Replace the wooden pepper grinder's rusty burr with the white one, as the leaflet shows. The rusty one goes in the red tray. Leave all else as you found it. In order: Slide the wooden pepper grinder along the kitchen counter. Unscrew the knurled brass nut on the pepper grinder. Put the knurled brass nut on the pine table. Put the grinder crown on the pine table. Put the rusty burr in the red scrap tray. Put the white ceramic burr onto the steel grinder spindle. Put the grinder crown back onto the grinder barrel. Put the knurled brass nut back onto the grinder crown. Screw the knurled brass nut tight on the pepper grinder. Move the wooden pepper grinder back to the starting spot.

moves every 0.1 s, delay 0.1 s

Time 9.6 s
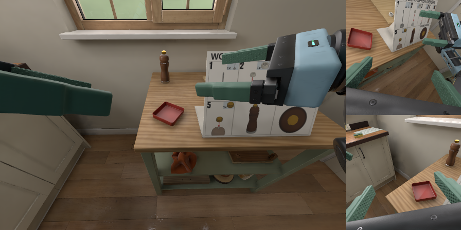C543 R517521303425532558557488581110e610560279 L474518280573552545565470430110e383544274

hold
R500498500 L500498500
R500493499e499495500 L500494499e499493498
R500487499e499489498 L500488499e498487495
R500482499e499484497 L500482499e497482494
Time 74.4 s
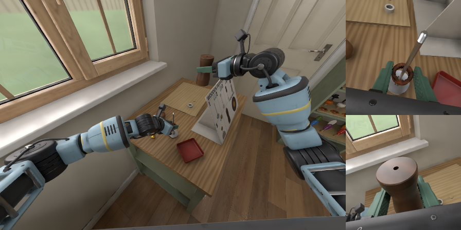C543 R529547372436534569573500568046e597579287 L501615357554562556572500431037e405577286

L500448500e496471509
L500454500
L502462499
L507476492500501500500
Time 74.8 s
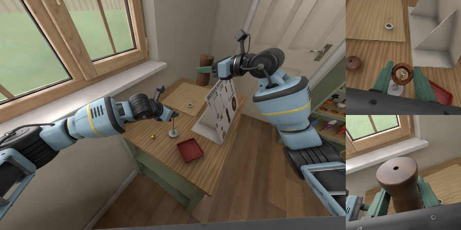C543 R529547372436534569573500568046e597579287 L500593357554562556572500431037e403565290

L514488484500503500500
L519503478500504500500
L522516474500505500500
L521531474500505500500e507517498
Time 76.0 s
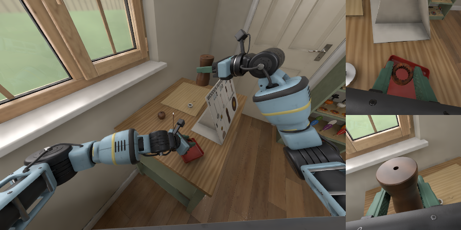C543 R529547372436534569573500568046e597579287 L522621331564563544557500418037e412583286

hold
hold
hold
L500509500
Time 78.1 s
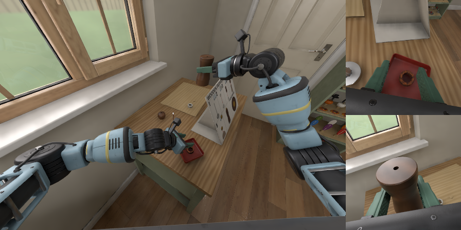C543 R529547372436534569573500568046e597579287 L516616333566562542554500416054e408580286

L469463514500502499500e472465501
L469462514500503500500
L470463515500503500504
L474464520501502499500
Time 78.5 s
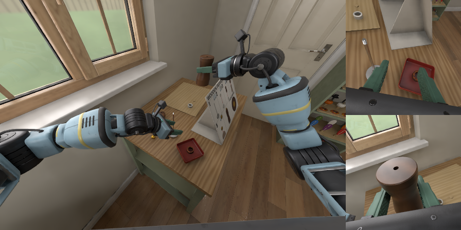C543 R529547372436534569573500568046e597579287 L502600339568562540551500414058e396566286

L478468525501502499500
L486474533500502499500
L495479539500502500500
L500485534500502500500
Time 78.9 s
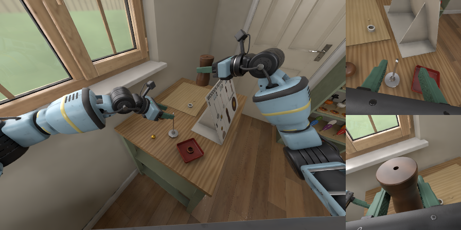C543 R529547372436534569573500568046e597579287 L494586351570560539548500412058e392557286

L501491525
L500496513
L500498504
hold
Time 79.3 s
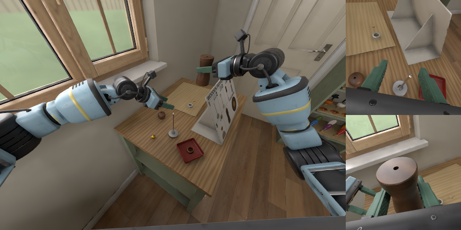C543 R529547372436534569573500568046e597579287 L495583360570560537547500412058e397555290

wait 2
L499500500
L498500500 B500500498
L496500500 B500500497
L496500500 B500500496
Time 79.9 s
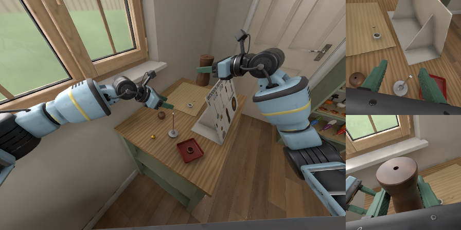C543 R529547372436534569573500568046e597579287 L494583360570560538547500412058e397555290

L495500500500499500500 B500501495
L494500500500498500500 B500501494
L492500499 B500500493
L491500499500499500500e492496496 B500500492
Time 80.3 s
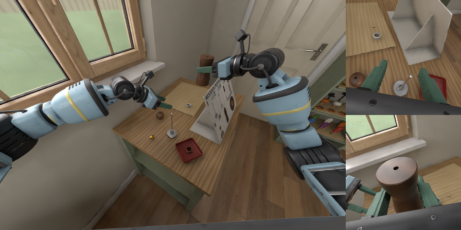C543 R529547372436534569573500568046e597579287 L492583360570560539549500413058e396555289

L491500500500498500500 B500501490
L489500500500497500500 B499501489
L487501499 B499500488
L487500498500498500500 B500500488
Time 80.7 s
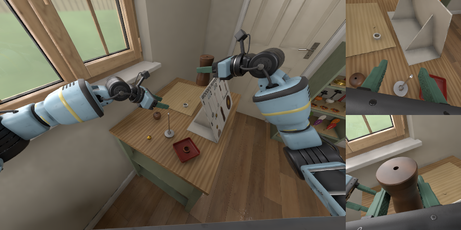C543 R529547372436534569573500568046e597579286 L488583360569560541551500414058e392554287

L487500499500497500500 B500501487
L485500500500497500500 B500501486
L484500498500497500500 B500501485
L483500498500497500500 B499501484
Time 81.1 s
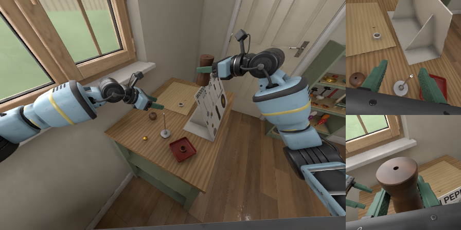C543 R529547372436534569573500568046e597579286 L482583360567560543554500416058e388554284

L483500497500497500500 B499501483
L481499497500496500500 B500501482
L481500497500496500500 B500501481
L480501498500496500500 B499501480
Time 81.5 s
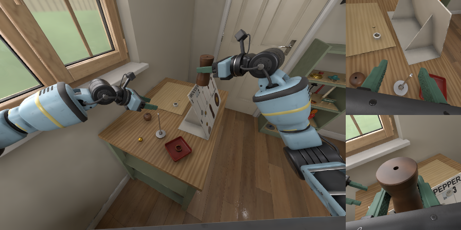C543 R529547372436534569573500568046e597579287 L474583359565560547559500419058e382554280

L480500496500496500500 B499501480
L479499495500496500500 B500501479
L478500495500496500500 B500501479
L478501496500496500500 B499501478
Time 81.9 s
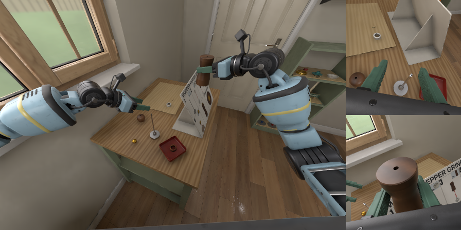C543 R529547372436534569573500568046e597579287 L465583357562560551564500423058e376553275

L478500495500496500500e487495486 B499501478
L477499493500495500500 B499501477
L477500493500495500500 B500501477
L477501493499495500500 B500501476
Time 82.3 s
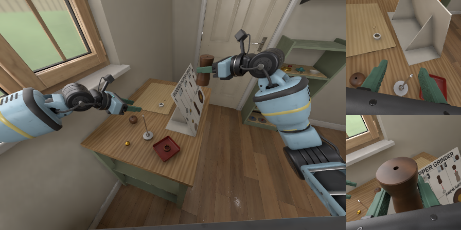C543 R529547372436534569573500568046e597579287 L455583355558560555569500427058e370552268

L476500493499495500500 B499501476
L476500492500496500500 B499501476
L476500490500496500500 B499502476
L477500491500495500500 B500502475
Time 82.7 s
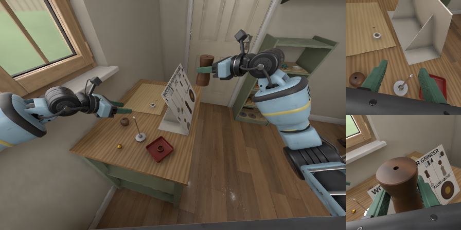C543 R529547372436534569573500568046e597579287 L444583352554560559574500433058e365552260

L476500491500495500500 B500501475
L477500490500495500500 B499501475
L478500489500495500500 B499501476
L477499488500495500500 B499501476
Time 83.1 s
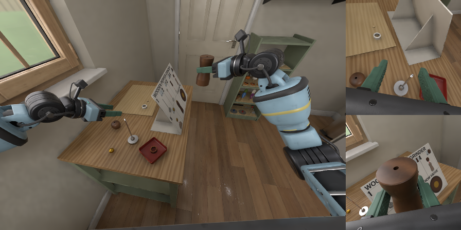C544 R529547372436534569573500568046e597579286 L434583347549560563579500438058e360551251

L476500489500495500500 B500501475
L478501489500495500500 B500502475
L479501488500495500500 B499502476
L478500487500495500500 B499501476
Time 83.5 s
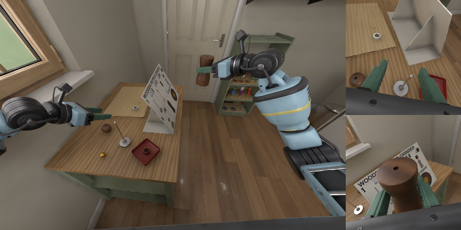C543 R529547372436534569573500568046e597579286 L424583342544560567583500445058e356549242

L479499487500496500500 B500501476
L480499488500496500500 B500501477
L480500488500496500500 B499501478
L481500487500495500500 B499501478
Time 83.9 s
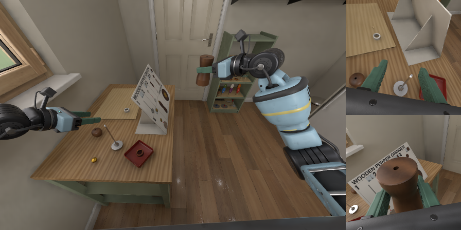C543 R529547372436534569573500568046e597579287 L414583337540560570587500451058e353547232

L482500486500495500500 B499501478
L482500487500496500500 B500501478
L483500488500496500500 B500501479
L484500488499496500500 B500501480
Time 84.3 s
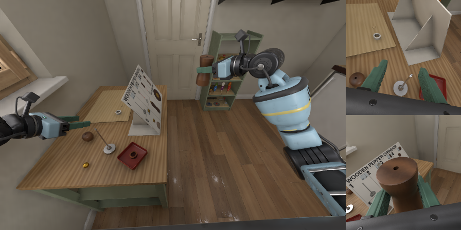C543 R529547372436534569573500568046e597579287 L406583331535560572590500457058e352545223

L484500487499496500500 B499501481
L485500487500496500500 B499501481
L486500488500497500500 B499501482
L487500489500497500500 B500501483
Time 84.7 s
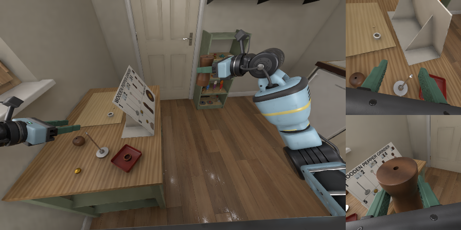C543 R529547372436534569573500568046e597579287 L399583326530560574593500462058e351542215

L487500489500497500500e500500483 B500501484
L488501489500497500500e501501483 B500501485
L490500490500497500500e502496487 B499501485
L490500490500497500500e502495488 B499501486
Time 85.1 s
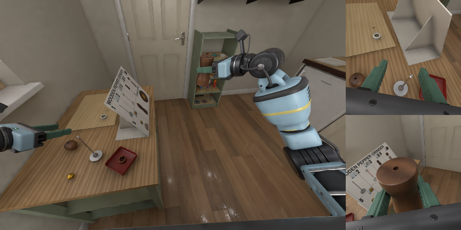C543 R529547372436534569573500568046e597579286 L393583321527560575594500467058e352541208

L491500491500498500500 B500500487
L491499492500498500500 B500500489
L493501493500498500500 B500501490
L494500493500498500500 B500501491
